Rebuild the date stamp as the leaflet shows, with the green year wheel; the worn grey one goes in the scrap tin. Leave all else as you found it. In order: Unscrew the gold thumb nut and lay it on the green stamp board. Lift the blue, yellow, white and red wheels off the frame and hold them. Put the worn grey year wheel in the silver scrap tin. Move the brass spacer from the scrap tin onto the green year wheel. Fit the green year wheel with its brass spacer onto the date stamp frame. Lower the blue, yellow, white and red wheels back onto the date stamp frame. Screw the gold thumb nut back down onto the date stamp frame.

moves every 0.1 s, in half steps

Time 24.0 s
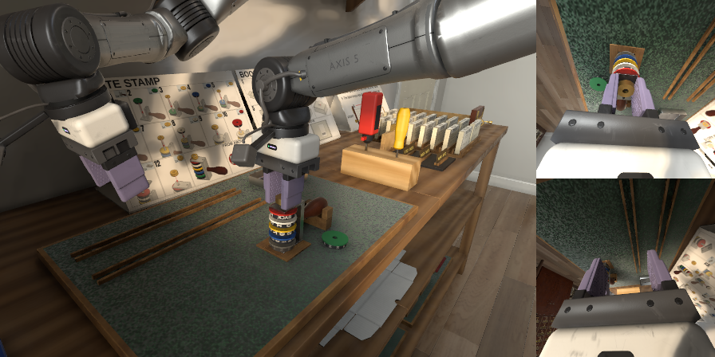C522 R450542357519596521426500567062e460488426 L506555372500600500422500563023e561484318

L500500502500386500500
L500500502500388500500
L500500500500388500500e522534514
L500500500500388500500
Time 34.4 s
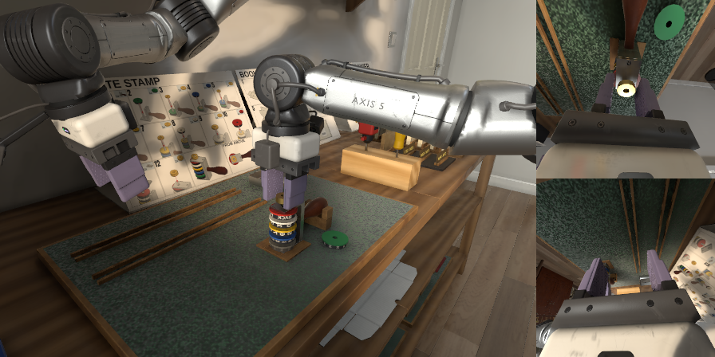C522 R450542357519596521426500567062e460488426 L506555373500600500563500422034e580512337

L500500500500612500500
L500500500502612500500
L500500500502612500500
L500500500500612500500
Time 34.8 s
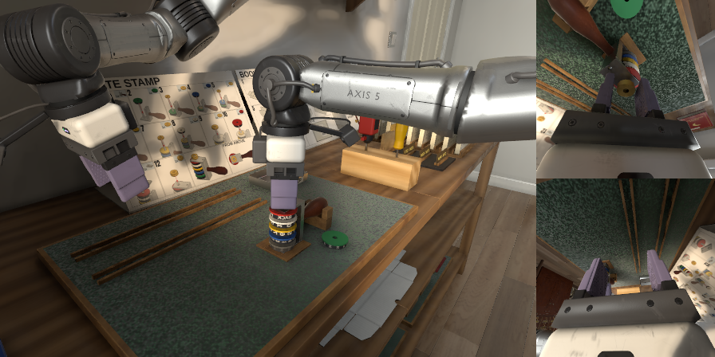C522 R450542357519596521426500567062e460488426 L506555373500600500487500401034e575504328

L500498500500612500500
L500498500500612500500e470456470
L500500500500610500500
L498500500500612500500
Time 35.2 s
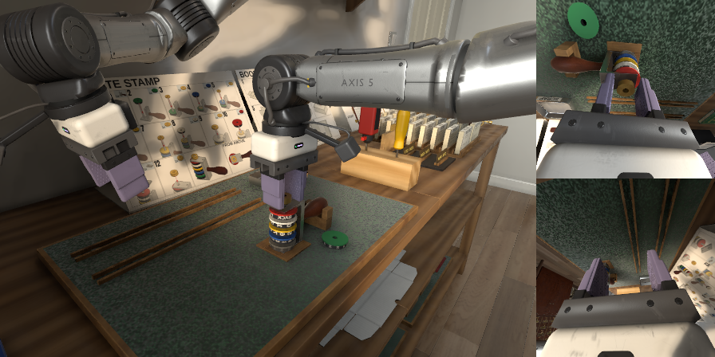C522 R450542357519596521426500567062e460488426 L506555372500600500420500440034e569496322

L500500502500612500500
L500498500500612500500
L500500500500612500500
L500500498500614500500
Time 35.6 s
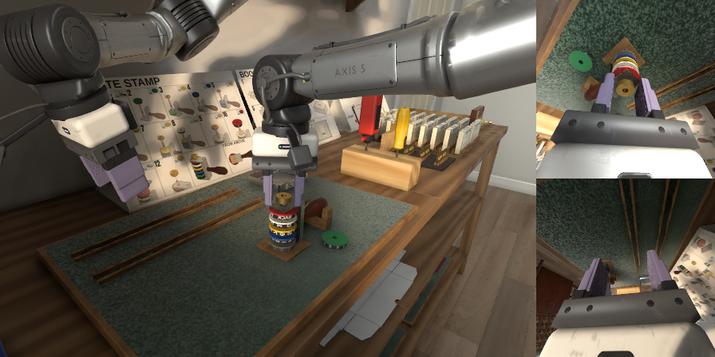C522 R450542357519596521426500567062e460488426 L506555373500600500401500516034e564488319

L500500500500612500500
L500498500500612500500e470456492
L500498502502612500500
L498500500502612500500
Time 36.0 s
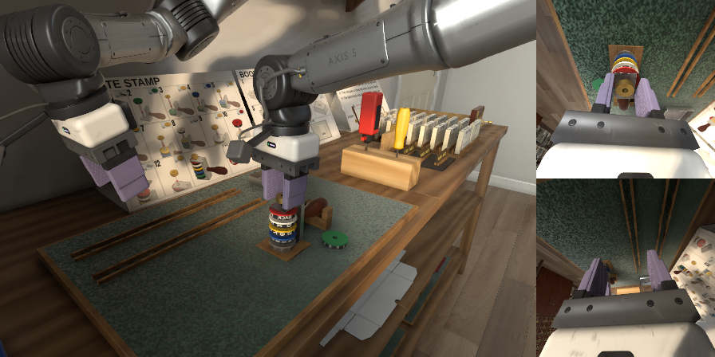C522 R450542357519596521426500567062e460488426 L506555373500600500443500582034e558479317

L500500500500612500500
L500500500500612500500
L500500500500612500500
L500500498500606500484
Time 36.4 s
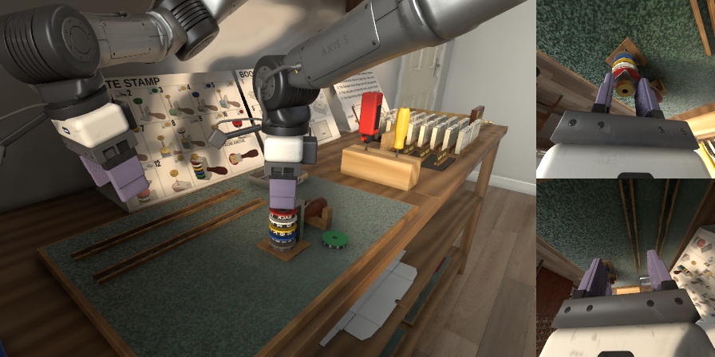C522 R450542357519596521426500567062e460488426 L506555373500600500520500598034e554472317

L500498500500572500500
L500498500500534500500
L500500500
hold
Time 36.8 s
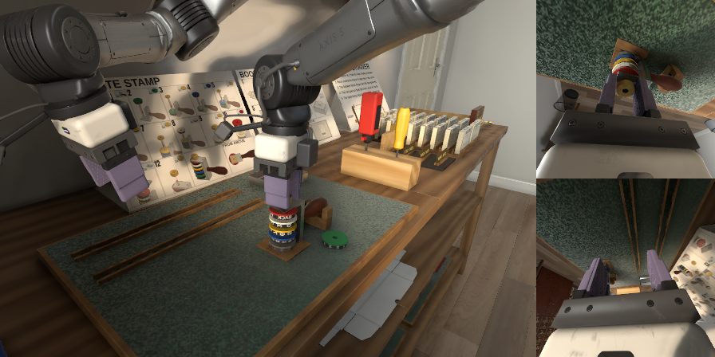C522 R450542357519596521426500567062e460488426 L506555373500600500551500586025e552470317

hold
hold
L500500500500500500493
L500500500500500500504
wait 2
L500500500500454500500
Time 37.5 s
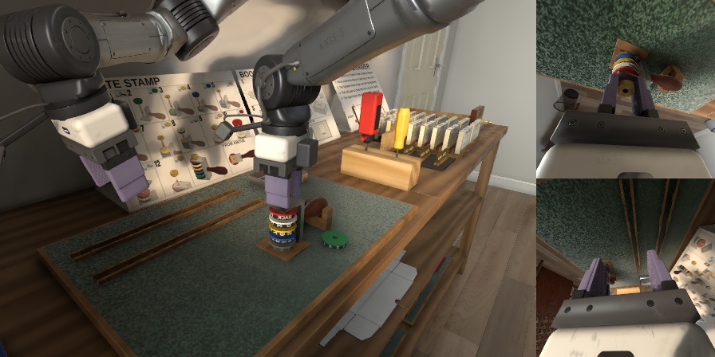C522 R450542357519596521426500567062e460488426 L506555373500600500549500587024e552470317

L500500500500408500500
L500500500500384500500
L500500500500384500500e520530500
L500500500500384500500
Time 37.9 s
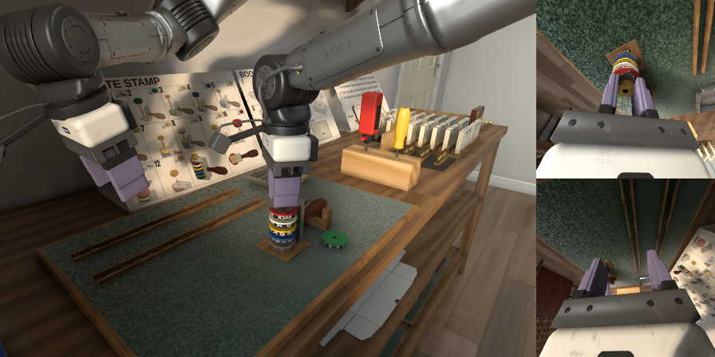C522 R450542357519596521426500567062e460488426 L506555372500600500471500596023e556476317

L500500502500384500500
L500500502500384500500
L500500502500384500500
L500500502500384500500
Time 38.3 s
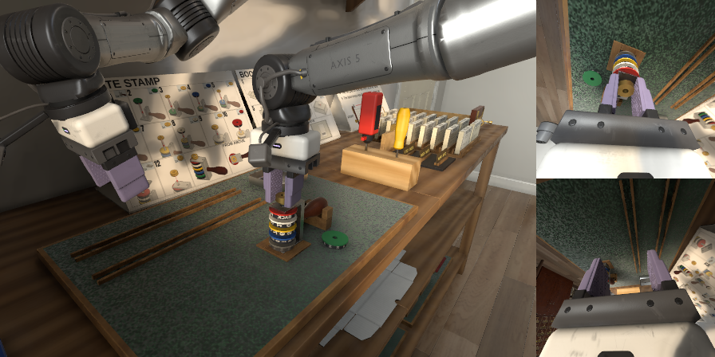C522 R450542357519596521426500567062e460488426 L506554372500600500410500543023e561483318

L500500502500384500500
L500500502502382500500
L500500500502384500500e524538514
L500500500500384500500
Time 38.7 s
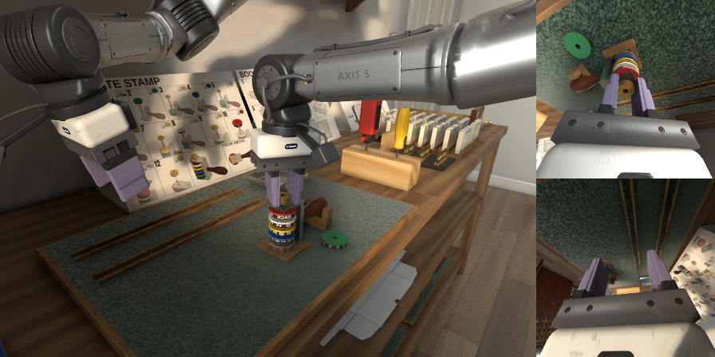C522 R450542357519596521426500567062e460488426 L506554372500600500407500463023e567492320

L500500500500384500500
L500500502500382500500
L500500502500384500500
L500500502500384500500
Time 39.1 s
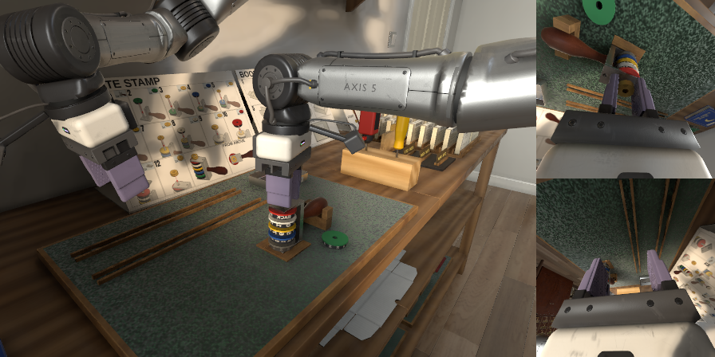C522 R450542357519596521426500567062e460488426 L506554373500600500465500406023e573501326

L500500500502384500500e524536532
L498500500502384500500
L498500500500384500500
L500500500500384500500
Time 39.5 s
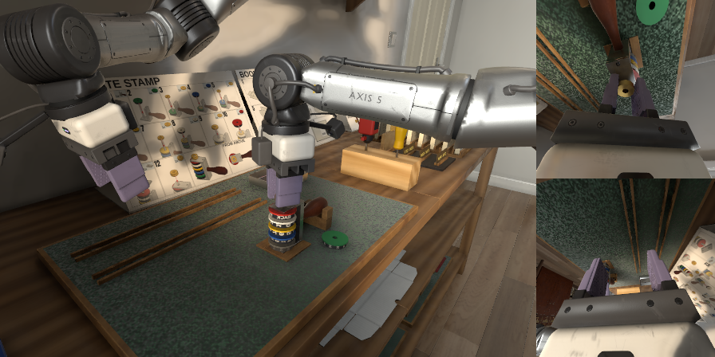C522 R450542357519596521426500567062e460488426 L506554373500600500546500411023e578508333

L500500500500384500500
L498500500500384500500e520532550
L498500500500392500500
L500496498500430500500
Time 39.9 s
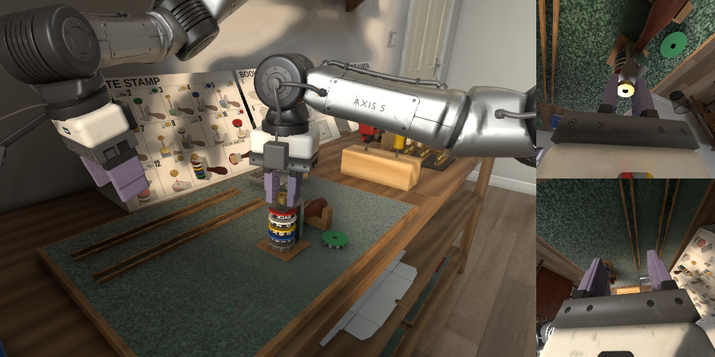C522 R450542357519596521426500567062e460488426 L506554373500600500595500470023e582515344

L500492498500472500500
hold
hold
hold
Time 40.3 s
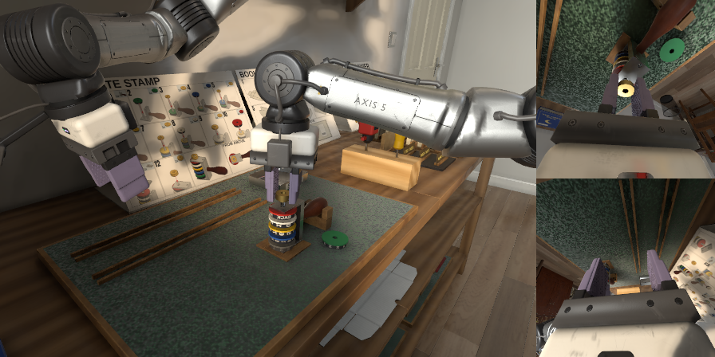C522 R450542357519596521426500567062e460488426 L506553373500600500597500475023e583516346

R524502506502500498500 L502476502
R550504514506500496500 L506456504500502500500
R580508524508500492500 L522458516500508500500
R596510530510500490500e510522524 L538482530500514500500
